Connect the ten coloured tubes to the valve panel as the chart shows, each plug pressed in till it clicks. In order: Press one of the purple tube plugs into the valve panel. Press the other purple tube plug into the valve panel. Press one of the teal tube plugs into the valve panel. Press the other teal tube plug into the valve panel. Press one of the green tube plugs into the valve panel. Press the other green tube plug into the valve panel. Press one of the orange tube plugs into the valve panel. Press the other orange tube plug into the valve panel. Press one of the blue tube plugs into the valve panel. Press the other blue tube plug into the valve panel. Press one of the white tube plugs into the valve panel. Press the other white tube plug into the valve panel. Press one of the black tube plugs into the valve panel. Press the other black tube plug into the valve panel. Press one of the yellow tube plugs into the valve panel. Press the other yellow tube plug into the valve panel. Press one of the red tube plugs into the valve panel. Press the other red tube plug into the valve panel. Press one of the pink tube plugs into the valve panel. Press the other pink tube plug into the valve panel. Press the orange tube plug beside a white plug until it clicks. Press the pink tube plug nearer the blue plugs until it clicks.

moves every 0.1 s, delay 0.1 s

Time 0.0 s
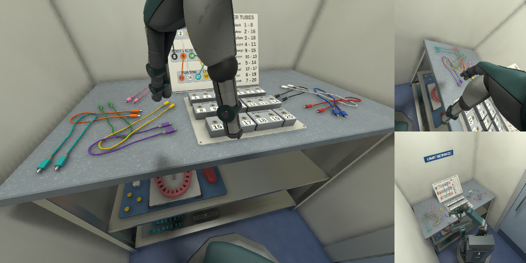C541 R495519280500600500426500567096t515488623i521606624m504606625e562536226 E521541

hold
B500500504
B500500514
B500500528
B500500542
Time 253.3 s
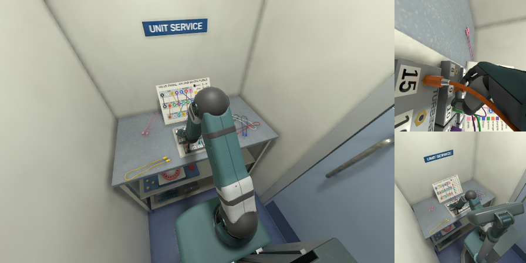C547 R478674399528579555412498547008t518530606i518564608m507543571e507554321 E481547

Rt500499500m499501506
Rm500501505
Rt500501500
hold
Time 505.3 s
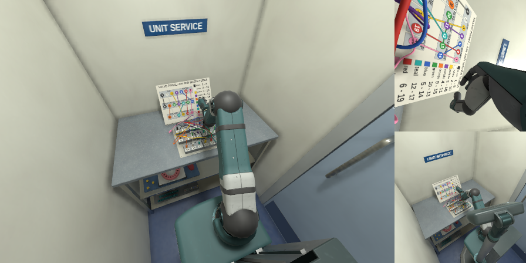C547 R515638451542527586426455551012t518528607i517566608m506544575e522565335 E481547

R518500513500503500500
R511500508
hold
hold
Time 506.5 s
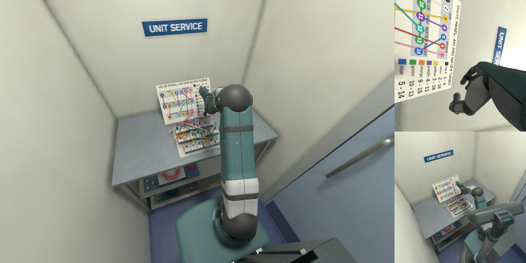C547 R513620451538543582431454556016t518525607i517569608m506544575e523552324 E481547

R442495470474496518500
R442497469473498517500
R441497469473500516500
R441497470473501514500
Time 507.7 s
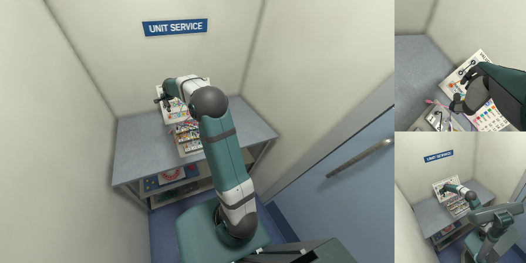C547 R449632414500600500453500588016t518525607i517569608m506544575e504551316 E481547

R499567499
R499566500
R500562500
R501550499
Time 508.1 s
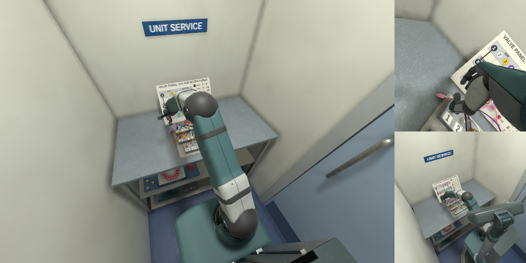C547 R448660414500600499453501589016t518525607i517569608m506544575e499560324 E481547

R501535499
R500518500
hold
hold
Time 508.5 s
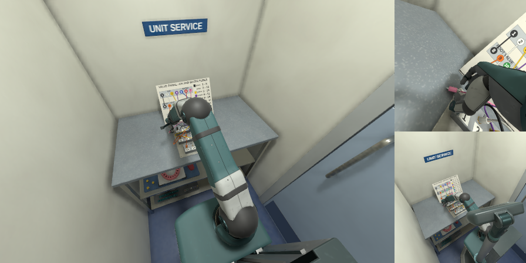C547 R448675414500600500453500588016t518525607i517569608m506544575e497567330 E481547

hold
R499506504t500502500i500499500
R499513507t500503499i500498499m500500499
R499517506t500503500i500497500
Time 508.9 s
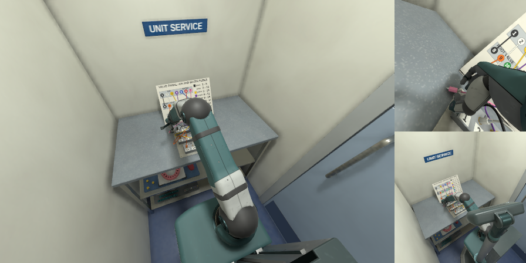C547 R447676415500600500453500588016t518526607i517569608m506544575e496568330 E481547

R500515503t500502499i500498499
R500509500t500504499i501496499m500500497
R500503500t499499500i500499500m500500501
Rt499501499i500497499m500500499
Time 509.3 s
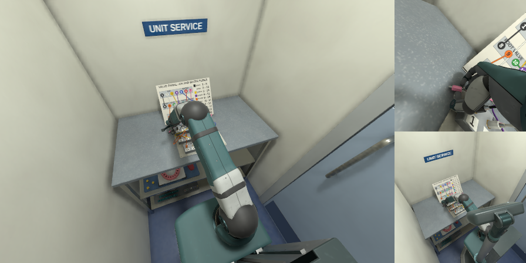C547 R447682416500600500453500589011t518529606i518566607m506544573e495572333 E481547

Rt500499500i500500501m500500502
Rt500502499i500498499m500500499
Rt500504501i500496501m500500501
R500500500500500500500t500504501m500500501
Ri500496501
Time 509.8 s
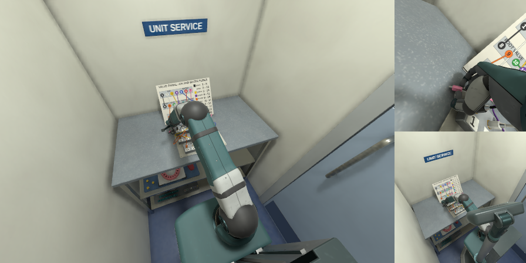C547 R447682416500600500453500589007t517531606i518563607m506543573e495572333 E481547

Rt500502500i500495500
Rt500502500i500495500
Rt500499500i500495500
Ri500499500
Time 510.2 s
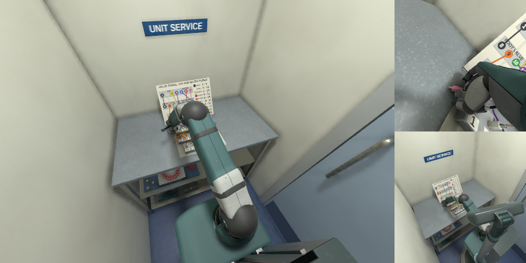C547 R447682416500600500453500589002t517534606i518558608m506543574e495573333 E481547

Rt501501499i501498499
Rt501503498i501498498m500500497
Rt500502499
Rt500503499i500497499m500500497
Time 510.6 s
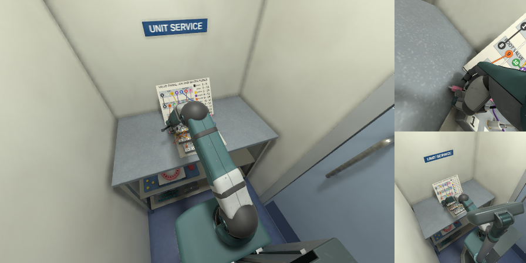C547 R447682416500600500453500589002t518534606i519557608m506543573e495573333 E481547

Rm500500497
Rm500500497
Ri500496498m500500497
hold
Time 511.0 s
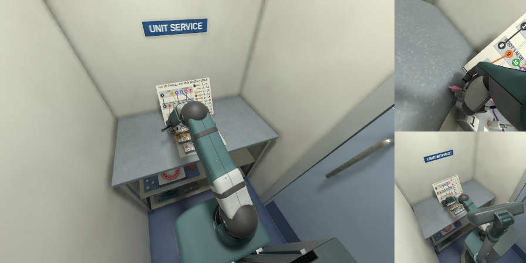C547 R447682416500600500453500589001t518534606i518557608m506543569e495573333 E481547

R501498500t500504499i501496498m500501498
R501487500t500505498i501495497m500501497
R500472500
R500455500t500506497i501494497m500500497
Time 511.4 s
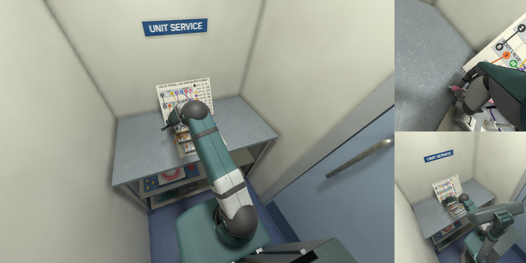C547 R447679416500600500454500589002t518534607i519557608m506544566e496571332 E481547

R500443500m500501498
R500437500m500501498
R501436500
R502436500t500507496i501493496
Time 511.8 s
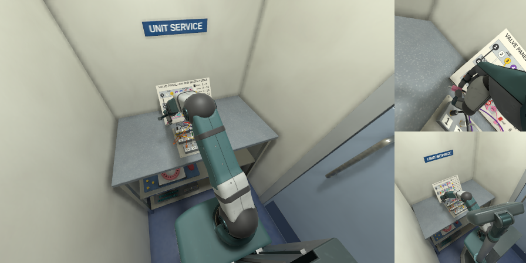C547 R447655416500600500454500589002t518534607i518556608m506545563e499561325 E481547

R506439499501499499500t500508496i501492496
R523451494503497497500t500510495i502491495
R541466490506496495500t500506497i501494497
R554483487508495493500
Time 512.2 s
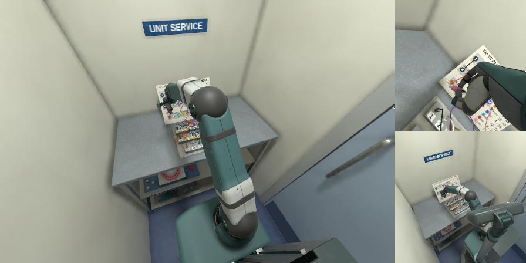C547 R454633415503600504451498587002t518534607i518557609m506545563e505551316 E481547

R560494486508494491500t500507497i501493496
R562500485508494490500t500508496i502492495
R563501486508495489500t500509495i502491494
R564501486508496489500t500510495i502490494
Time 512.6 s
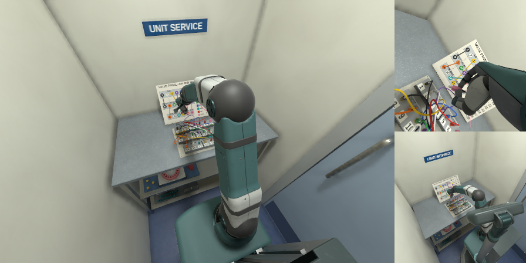C547 R478630409514598517444494583002t518534607i519557609m506545563e515541305 E481547

R564501486508497489500t500511494i502489493
R564502486507497488500
R564501486507498487500
R564501486507499487500
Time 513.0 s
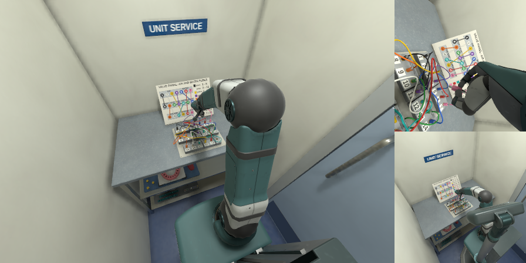C547 R504630404528591529439494579002t518534607i519556608m506545563e523536295 E481547

R563503486506499486500
R559512487505500487500
R552522490504501488500
R535535494502501492500
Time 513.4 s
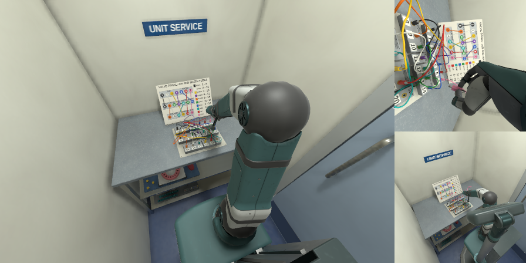C547 R528633398544582537438498578002t518534607i519556608m506545563e528534289 E481547

R519545497
R508550499
R503549500500500499500t500508496i501492495
R501541500t500505498i501494497
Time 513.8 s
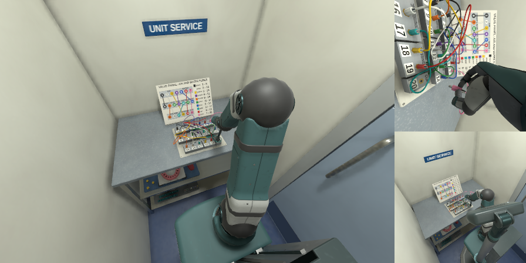C547 R535651397548579537438500579002t518534607i519556608m506545563e529537299 E481547

R500530500
R500516499
Rt500505497
hold
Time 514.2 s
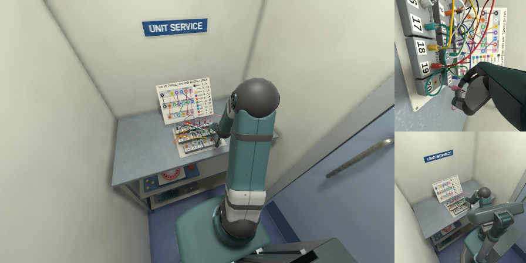C547 R535662397548579538438500578002t518534607i519556609m506545563e530542310 E481547

hold
hold
hold
hold
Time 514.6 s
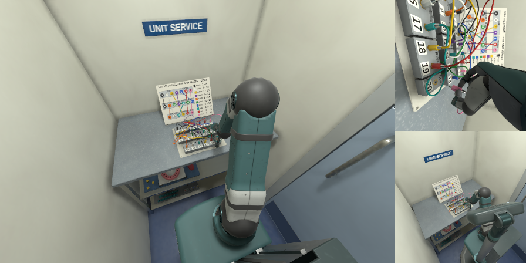C547 R535661397548579538438500578002t518534607i519556609m506545563e530542310 E481547

hold
hold
hold
hold
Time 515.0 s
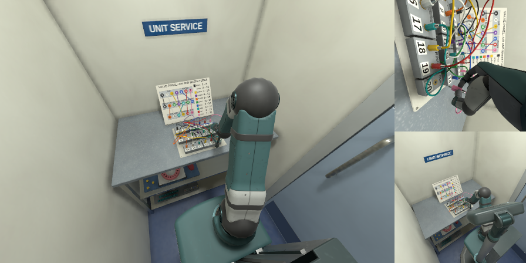C547 R535661397548579538438500578002t518534607i519556609m506545563e530542310 E481547

R499510499502501501500
R498519499504502503500t500505498
R497523498504502503500
R498520498503501502500t500504498i500496497
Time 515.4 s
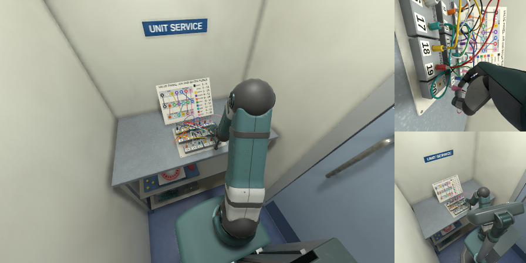C547 R535666397547579540440496580002t518534607i519556609m506545563e530545313 E481547

R499515499502501501500m500500501
R500510500i500496498
R500505500m500499502
R499501499
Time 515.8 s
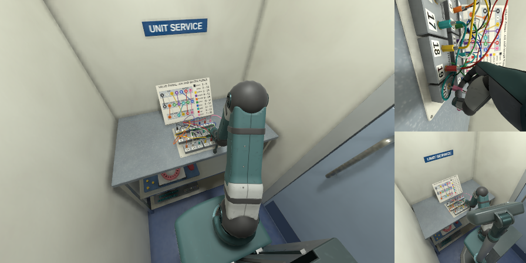C547 R534672396546579541440493580002t517534607i518556608m506545564e529549319 E481547

R497500498500499500500t501505498i501495497
R495499496t501506498i501494497m500500499
R494499495500499500500t501506497
R494500495500499500500t501507497i501493496m500501498
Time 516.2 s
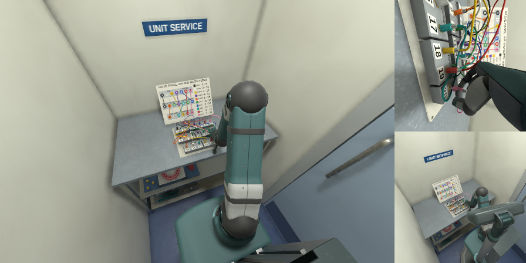C547 R533672395546579541440493579001t517534607i518556608m506544564e529548319 E481547

R496501497500499500500
hold
hold
R500500499501502502500
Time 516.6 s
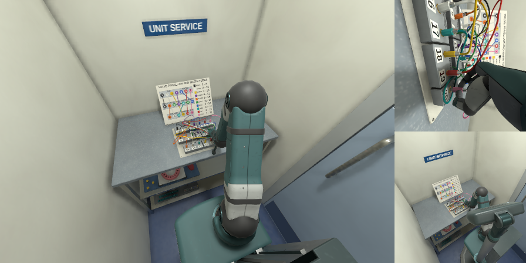C547 R532672395545579542439493579002t516534607i518556609m506545563e528548319 E481547

R501500499503503504500t503513493i503488492m500500501
R501502499502503503500t504520488i504481487
R501503499t504523485i505479484
R500505499
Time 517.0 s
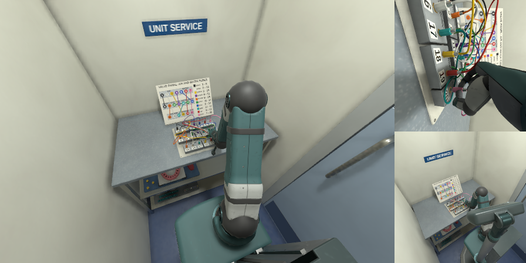C547 R532672394544579543442489580002t516534607i518556609m506545563e529548319 E481547

R500506499500500500500t505523485
R500508499m500500499
R501509498
R501510498
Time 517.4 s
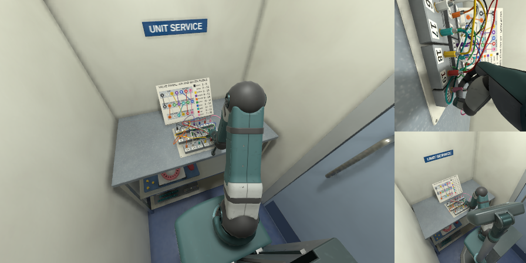C547 R532673395543579543442488580002t515535607i518557608m506545563e529549321 E481547

R501511498
hold
hold
hold
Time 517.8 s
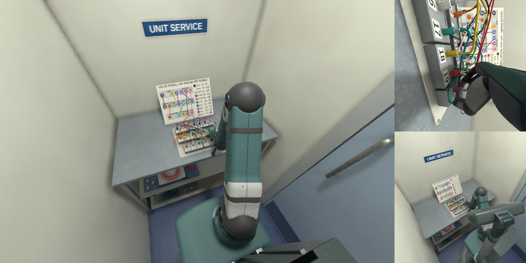C547 R532674394543579543442488581001t515535607i518557608m506545562e529550322 E481547

hold
R500504498
R500501498
Rt504516490i503485489m500499503
R501500498t503505498i501498496m500498507
Rt502495501i499508499m500499507
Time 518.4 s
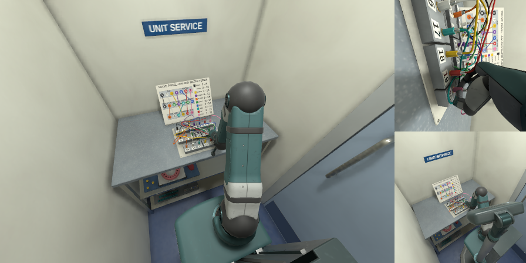C547 R532674394543579543442488581001t515535607i519557609m506545563e529550321 E481547

Rt502492501i499509499m500499509
Rt501490502i498509500m500501509
Rt500496499i498506500m500501508
R500501501i499504500m500502506
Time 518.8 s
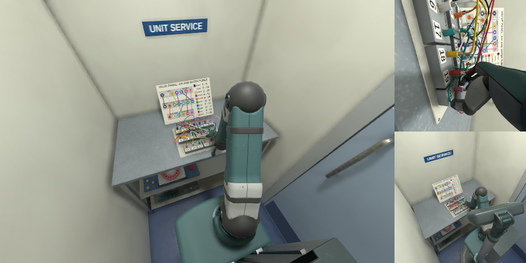C547 R532674394544579543442489581011t518529608i518565608m506543572e529549321 E481547

hold
Ri500499500
Ri500497500
Rm499500502
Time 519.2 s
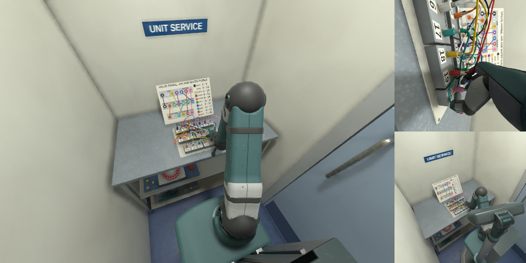C547 R532674394544579543442489581013t517528606i517569608m507544576e529550321 E481547

Rm499500501
R500500500i500499500
R496492496500499500500
R491482491500498500500m500501500
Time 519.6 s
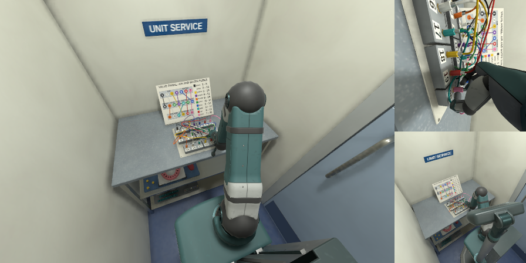C547 R532673393544579543442489581012t517528606i517566608m506544576e529549321 E481547

R488470488500497500500m500500499
R488461489500497500500m500500498
R493451493
R497445497
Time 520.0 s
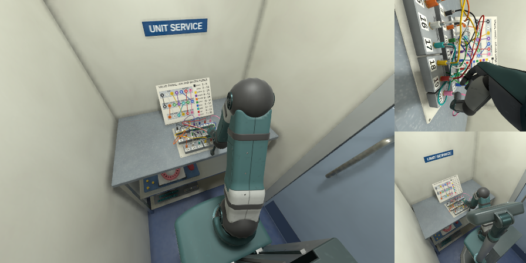C547 R528662389542579544439488578012t517528606i517566608m506544576e527542308 E481547

R499441500
R498443501500498498500
R491453500500492493500
R484467499500487488500
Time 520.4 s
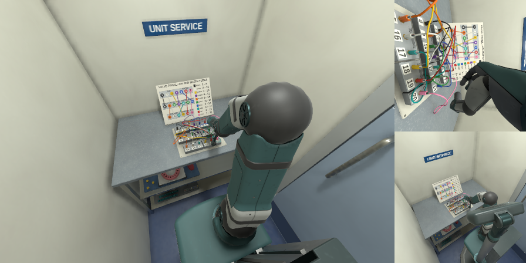C547 R527639389542579545438489577012t517528606i517566608m506544575e528533285 E481547

R484489500500487488500
R488506500501490491500
R494510500
R497505500500498499500
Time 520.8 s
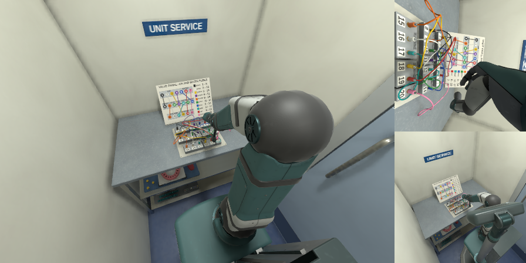C547 R521632389546571553425499566012t517528606i517566608m506544575e528532279 E481547

hold
R500500500500500500500
R498500499
R487500494500497501500t500503499i500497499m500500499
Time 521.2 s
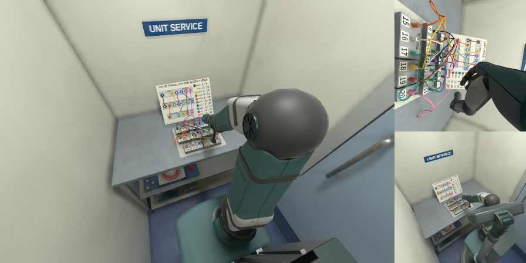C547 R521633388546571554424500565012t517528606i517566608m506544575e528532280 E481547

R473501487500494501500t500504500i500495500
R458502479499490502500t501504499i501496498
R447503473499487502500t501510497i502491496m500500497
R441503470499486503500t500502500i500495500m500500501
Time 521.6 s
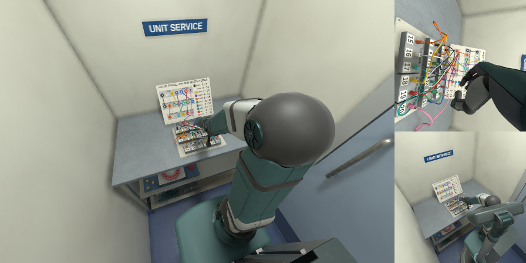C547 R508633382539572558418499557006t518532606i518562607m506544573e527532277 E481547

R440507470499485503500t500501501i500497502
R444522476498487503500t500499502i500498503
R453539484498489502500t500501501i500498501
R468553495t500503501
